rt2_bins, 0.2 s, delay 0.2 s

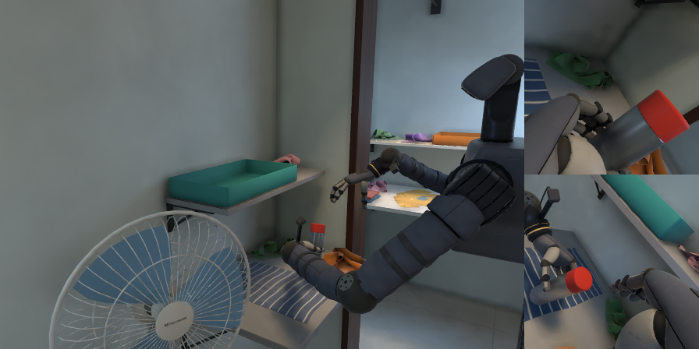R 483 -192 1031, 20 13 -97, 81 54 24, 96, tips 15 -12 123, 21 106 124, 4 106 125, -13 107 122, -28 104 102. L 555 -62 885, -39 -86 -32, -92 37 15, 44, tips 16 -19 124, 21 -78 125, 4 -78 125, -12 -79 122, -28 -77 109. Base. Camera 50 1109 1419, 52 -83 -21, -85 -53 0

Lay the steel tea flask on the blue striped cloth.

0 128 128 128 128 128 128 0 128 128 128 128 128 128 128 128 128 128 128 128 128 128 128 134 137 128 148 125 129 178 128 128 128 128 128 128 128 128 128 128 128 128 128 128 128 128 128 128
